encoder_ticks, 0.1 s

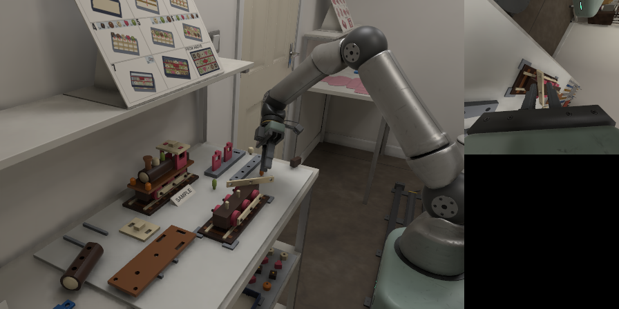R joints 16 38 -12 94 40 89 98, 498 -68 108, -22 72 -66, -54 48 69, 20. Torso joints 454. Base. Camera 165 837 591, 40 -81 -43, -89 -46 4
2225,2477,1912,3119,2498,3065,3160,20,454,0,0,2048

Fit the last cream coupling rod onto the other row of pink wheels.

2205,2412,1906,3186,2499,2963,3117,20,454,0,0,2048
